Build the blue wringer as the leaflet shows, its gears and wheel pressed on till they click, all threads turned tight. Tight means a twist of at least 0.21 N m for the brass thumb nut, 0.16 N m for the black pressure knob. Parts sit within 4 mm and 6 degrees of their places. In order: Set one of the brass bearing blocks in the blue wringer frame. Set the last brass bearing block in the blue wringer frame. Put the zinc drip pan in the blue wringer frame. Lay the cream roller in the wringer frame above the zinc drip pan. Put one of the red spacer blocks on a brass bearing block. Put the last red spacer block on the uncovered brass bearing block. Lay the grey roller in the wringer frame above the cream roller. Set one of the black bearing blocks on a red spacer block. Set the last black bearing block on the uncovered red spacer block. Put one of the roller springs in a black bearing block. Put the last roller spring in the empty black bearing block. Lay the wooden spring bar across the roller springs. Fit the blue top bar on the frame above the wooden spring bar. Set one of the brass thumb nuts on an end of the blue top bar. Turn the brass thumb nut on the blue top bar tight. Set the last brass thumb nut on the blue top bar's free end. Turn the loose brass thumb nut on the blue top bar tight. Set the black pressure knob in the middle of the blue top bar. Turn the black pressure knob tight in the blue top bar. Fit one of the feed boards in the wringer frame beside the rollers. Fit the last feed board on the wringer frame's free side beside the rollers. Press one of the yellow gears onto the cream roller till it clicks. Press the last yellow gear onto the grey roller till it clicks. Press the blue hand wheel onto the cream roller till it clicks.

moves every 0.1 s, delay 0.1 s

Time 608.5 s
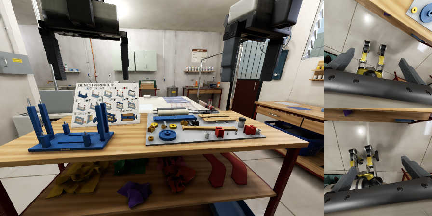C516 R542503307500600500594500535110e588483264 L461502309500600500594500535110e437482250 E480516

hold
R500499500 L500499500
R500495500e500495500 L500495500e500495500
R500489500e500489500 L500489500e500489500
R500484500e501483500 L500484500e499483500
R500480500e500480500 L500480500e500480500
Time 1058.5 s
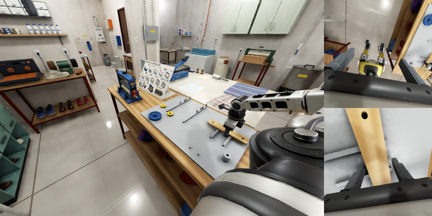C534 R594620359514598512574481564067e606528294 L435495293500600500577500564110e436472229 E460534

R500500500500500500493
hold
R500500500500500500493
hold
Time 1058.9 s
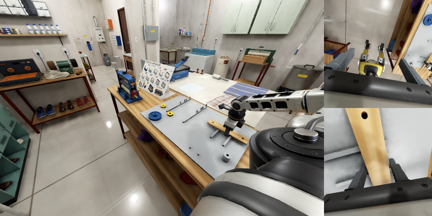C534 R594620359514598512574481564050e606528294 L435495293500600500577500564110e436472229 E460534

R500500500500500500493
hold
R500496500
R500488500
R499476500
R499464500
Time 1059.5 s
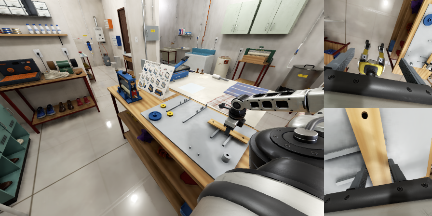C534 R594618359515598512574481564050e606527293 L435495293500600500577500564110e436472229 E460534

R491460501e504498489
R476465502501500499500
R461476504501501498500
R451489505501501498500
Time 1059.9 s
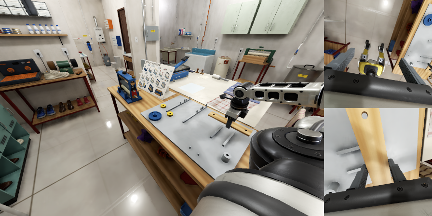C534 R590602359515598513574480564050e607526289 L435495293500600500577500564110e436472229 E460534

R446497505501501498500
R445499505502501498500
R445499505
R445499505501500499500
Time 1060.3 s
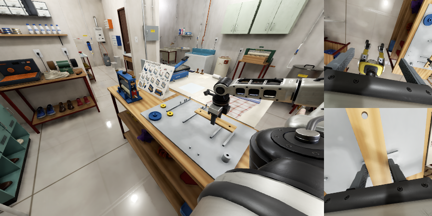C534 R568599361518597515575476562050e603529299 L436495293500600500577500564110e436472229 E460534

R445498505501500498500
R445498505502501498500
R445498506502501499500
R445498506502501499500
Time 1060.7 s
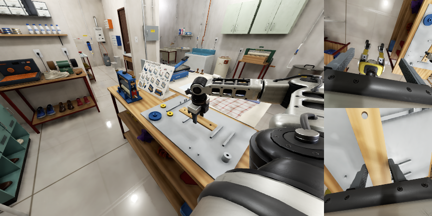C534 R544598363521596516575473561050e592536314 L436495293500600500577500564110e436472229 E460534

R445498505502501498500
R445498505e455510529
R445498505502500499500e453509525
R446498505502500498500e449508522
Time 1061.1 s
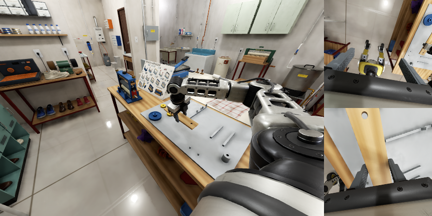C534 R521598366524595518575470559050e575542328 L435495293500600500577500564110e436472229 E460534

R446499504502501498500
R445498505
R446498505502500499500
R449498505502500498500
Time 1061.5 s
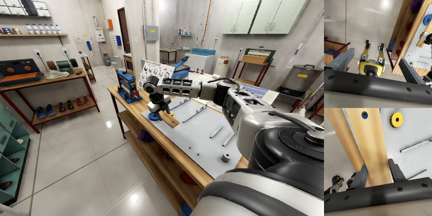C534 R498597368526594520575467558050e552545336 L435495293500600500577500564110e436472229 E460534

R458498504
R470499503
R483500501501500500500
R493500500
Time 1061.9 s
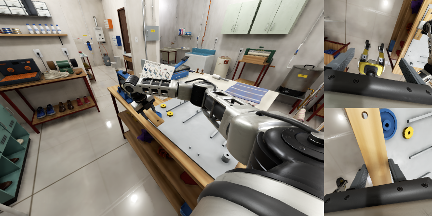C534 R480596370528593521574465557050e533546337 L435495293500600500577500564110e436472229 E460534

hold
hold
hold
B504500500
B511500500
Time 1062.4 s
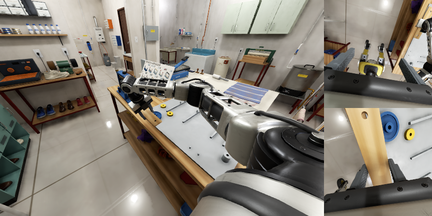C534 R478596370528593522574464557050e531546337 L436495293500600500577500564110e436472229 E460534

B521500500
R499501502 B530500500
B538500499
B545500499
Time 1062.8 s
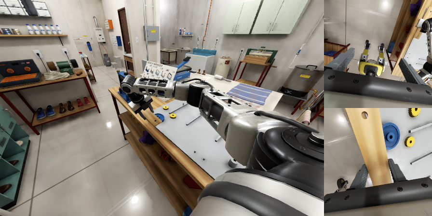C534 R478596370528593522574464557050e533546336 L435495293500600500577500564110e437472227 E460534

R500500500500501500500 B552500499
B557500500
B562500500
B566500500
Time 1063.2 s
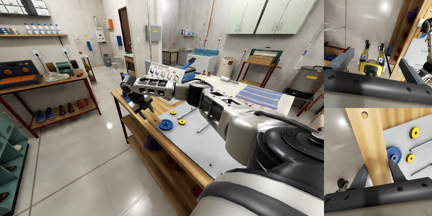C534 R478596370528593522575464556050e534546335 L435495293500600500577500564110e438472226 E460534

B569500499
B571500499
B572500499
B571500499
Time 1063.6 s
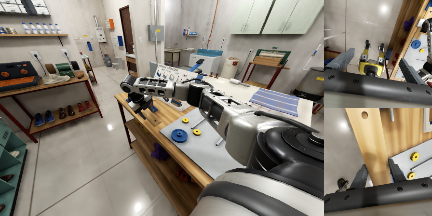C534 R478596370529593522575464556050e534546334 L435495293500600500577500564110e438472226 E460534

B570500499
B567500499
B564500500
B559500500
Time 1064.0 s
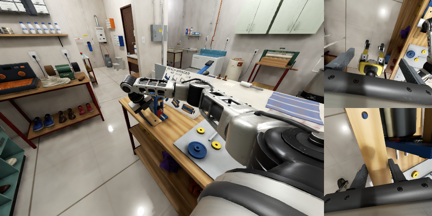C534 R478597370529593522575464556050e534546334 L435495293500600500577500564110e438472226 E460534

B553500500
B546500499
B540500499
B532500499
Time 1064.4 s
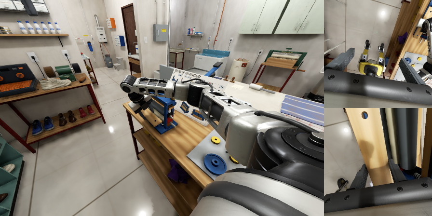C534 R478597370529593522574464556050e533546335 L436495293500600500577500564110e437472227 E460534

B524500500
B515500500
B507500500
hold
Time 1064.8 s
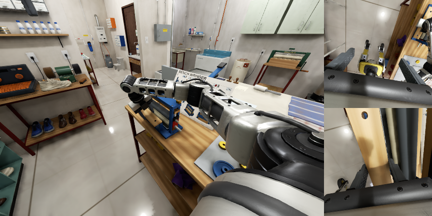C534 R478597370529593522574464556050e532546336 L436495293500600500577500564110e436472228 E460534

hold
hold
hold
R503505505
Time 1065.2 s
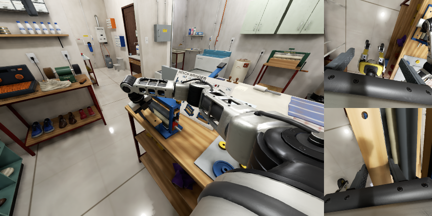C534 R478596370529593522575464556050e531546337 L436495293500600500577500564110e436472229 E460534

R506509510500499499500
R508512513
R508512512
R508509510501500500500
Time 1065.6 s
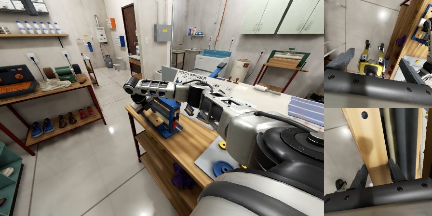C534 R480600374529593522574463557050e532547337 L435495293500600500577500564110e436472229 E460534

R507505508
R507502507
R506501506
R504501503
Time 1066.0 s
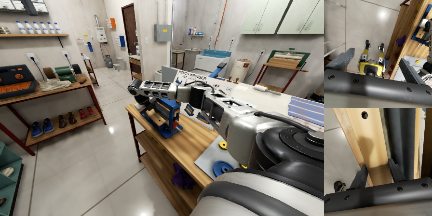C534 R484603377529593523574463557050e534548337 L435495293500600500577500564110e436472229 E460534

hold
hold
hold
R500501500499500500500
R500503500498500501500
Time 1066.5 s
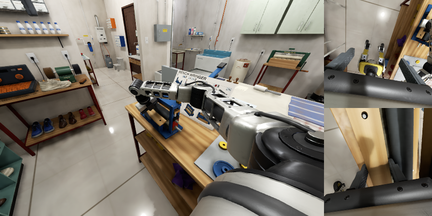C534 R484603378529593523574463557050e535548337 L435495293500600500577500564110e436472229 E460534

R500505500498500502500
R501505501498500502500
R500506500498499502500
R500506500499500502500
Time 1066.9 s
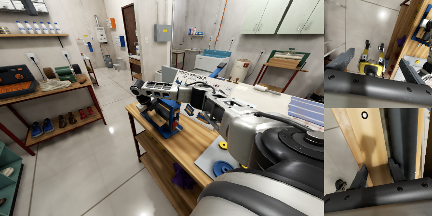C534 R484605378527594520574467558050e535549337 L435495293500600500577500564110e436472229 E460534

R500505500499500502500
hold
hold
hold
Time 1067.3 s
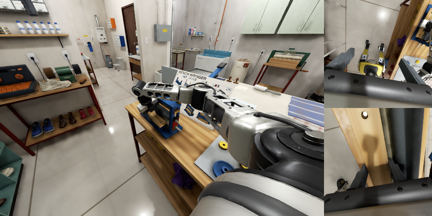C534 R484607378525595519575469558050e536550337 L435495293500600500577500564110e436472229 E460534

R499500499500500500510
R499500499500500500506
R500500500
hold
R499498499
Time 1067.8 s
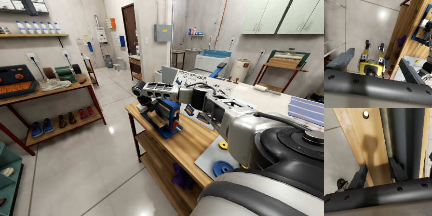C534 R484607378525595519575469559056e536550337 L435495293500600500577500564110e436472229 E460534

R497492497
R494487495
R492485494
R489483491
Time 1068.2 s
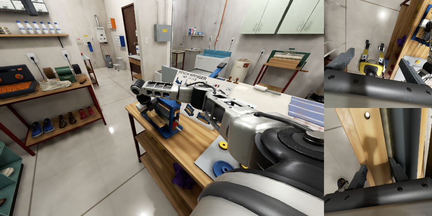C534 R483604377525595519575469558056e535549337 L435495293500600500577500564110e436472229 E460534

R484481488
R483476487
R485470489
R490462492e491477502
